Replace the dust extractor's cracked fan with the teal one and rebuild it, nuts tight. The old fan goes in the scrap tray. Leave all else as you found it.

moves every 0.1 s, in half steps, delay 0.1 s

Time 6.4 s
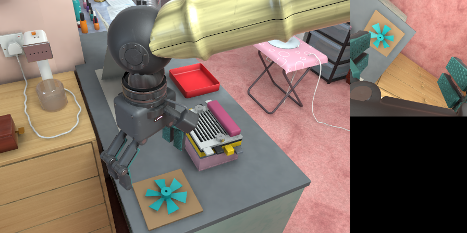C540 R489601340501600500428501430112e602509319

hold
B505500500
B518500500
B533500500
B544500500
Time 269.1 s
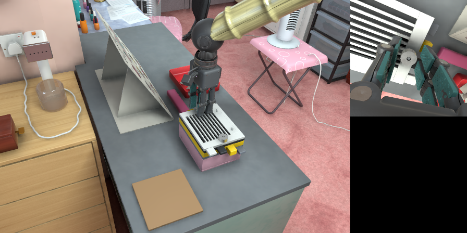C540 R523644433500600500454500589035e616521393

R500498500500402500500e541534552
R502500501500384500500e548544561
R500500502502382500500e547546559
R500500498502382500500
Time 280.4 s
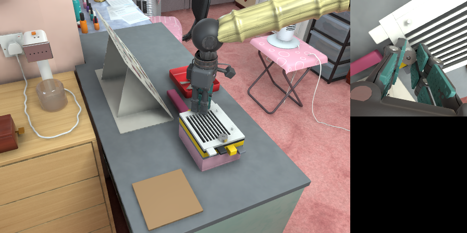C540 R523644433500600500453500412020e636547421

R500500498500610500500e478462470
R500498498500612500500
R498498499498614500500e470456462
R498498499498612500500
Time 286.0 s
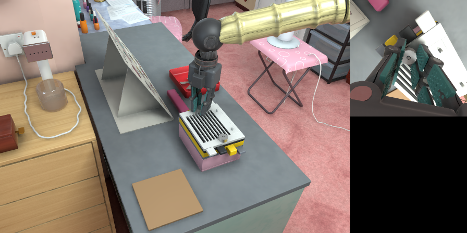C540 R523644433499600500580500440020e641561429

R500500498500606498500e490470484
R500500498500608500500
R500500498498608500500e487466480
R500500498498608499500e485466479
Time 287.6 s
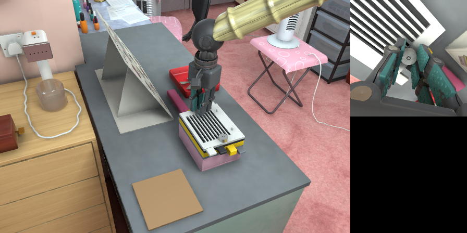C540 R523645433500600500432500574022e623527402

R498498499500534500500
hold
R498498499500502500500
hold
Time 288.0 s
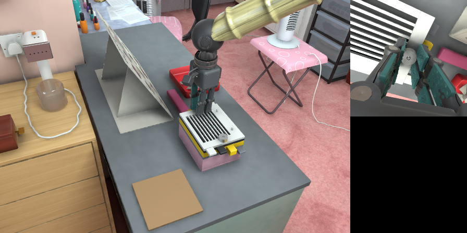C540 R523645433500600500453500588021e619523397

R498498499500498500513
R498498499500498500500
hold
hold
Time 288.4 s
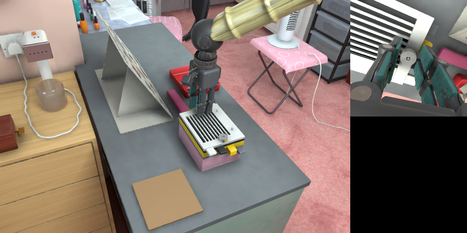C540 R523644433500600500454500589034e618523396

hold
hold
hold
R500498498500462500500e520514522
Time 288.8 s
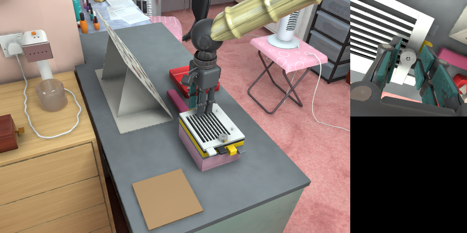C540 R523644433500600500453500588034e618523396

R501498498500422500500
R502500501500408500500e538536546
R500500500500408500500
R498500499500408500500e533538543
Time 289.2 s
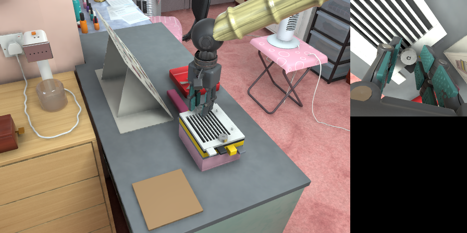C540 R523644433500600500414500551034e624528403

R500500498500414500500
R500500500500446502500
R500500500500480500466
R500498498500498500500
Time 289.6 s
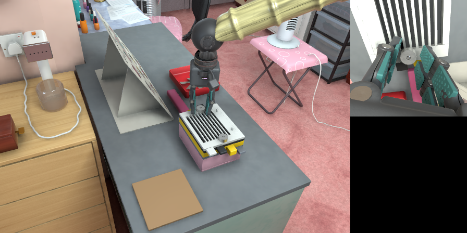C540 R523644433500600500400500503034e629535410

hold
hold
hold
R500500498
R500502498500508500500
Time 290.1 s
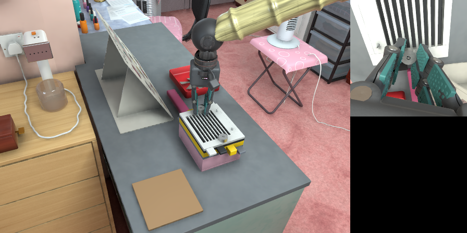C540 R523644433500600500400500503021e629535411

R498502499500540500500e489488488
R498502499500578500500
R500502498500596500500e470464460
R500502498500598500500
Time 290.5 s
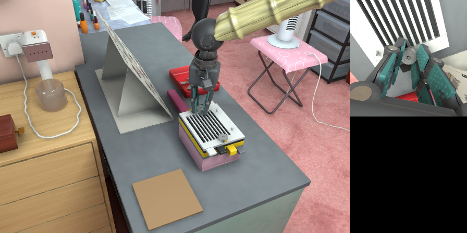C540 R523644433500600500408500539021e627532408

R500500498500594500500e463466456
R498500499500588500500
R498500499500556500500
R498500499500524500500
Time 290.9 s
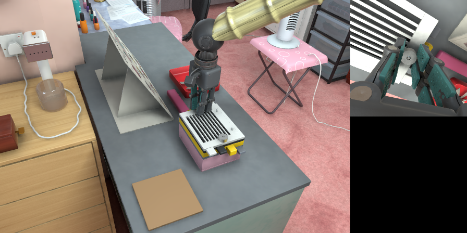C540 R523644433500600500449500586022e620525398

hold
R500500498500500500500
R498500499500498500513
hold
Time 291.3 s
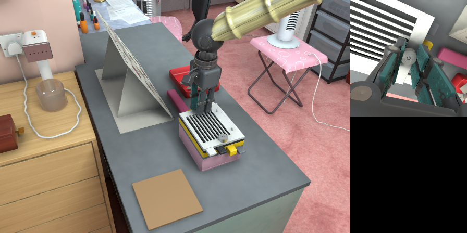C540 R523645433500600500454500589021e619523396

hold
hold
R502498500500500500500
hold
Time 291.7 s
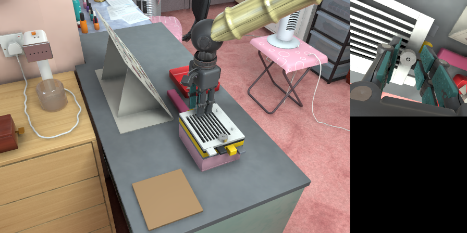C540 R523645433500600500453500588034e619523397

hold
hold
R500498500500454500500e523520527
R500498500500406500500
R500500502500390500500e544544555
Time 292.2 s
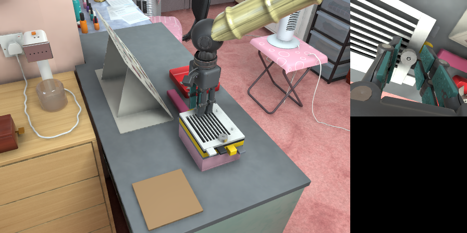C540 R523644433500600500442500582034e621525399

R500500500502390500500
R499500496502388500500e536546549
R499500496500390500500
R500500502500390500500e531548544
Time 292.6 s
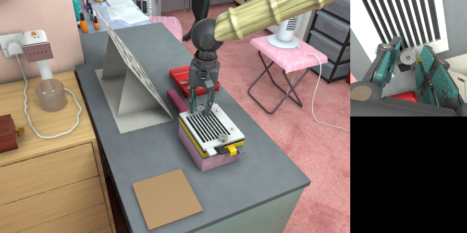C540 R523644433500600500401500511034e629534410

R500500502500388500500
R500500498500388500500e523546536
R500500498500398500500
R500500500500436500500
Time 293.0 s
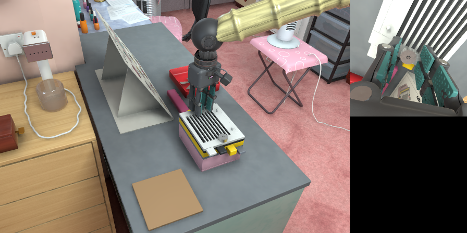C540 R523644433500600500425500434034e635544418

R500500498500478500466
hold
R500500498500500500500
hold
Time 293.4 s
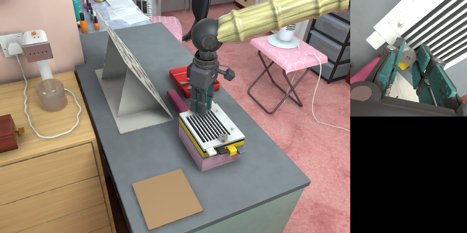C540 R523644433500600500447500415021e636547420

hold
hold
R500500498500508500500e500502502
R500500498500546500500e494488491
R500500498500590500500
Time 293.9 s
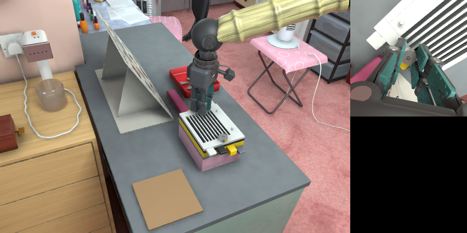C540 R523644433500600500445500416020e636547420

R500500498500610500500e478458468
R500500498500616500500
R500500498500616500500e472456461
R498500499500614498500
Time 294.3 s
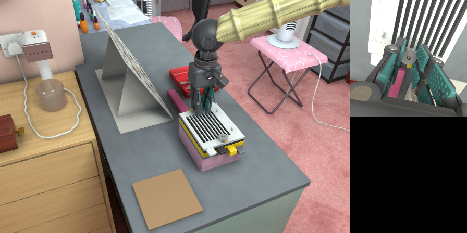C540 R523645433500600500403500474021e632539414

R498500499498612500500e464456455
R498498499500616500500e464454451
R500498498500614500500
R498498499500606500500e458458446
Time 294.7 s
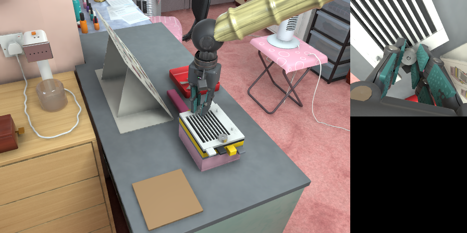C540 R523645433500600500411500545021e625530405

R498498499500568500500
R498498499500528500500
hold
hold
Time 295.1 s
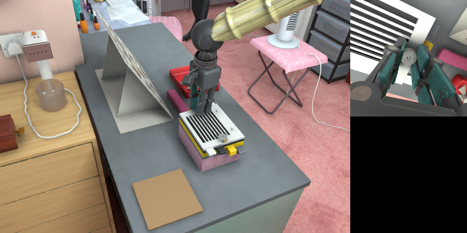C540 R523645433500600500453500588021e620524398

R500498498500500500513
hold
hold
hold
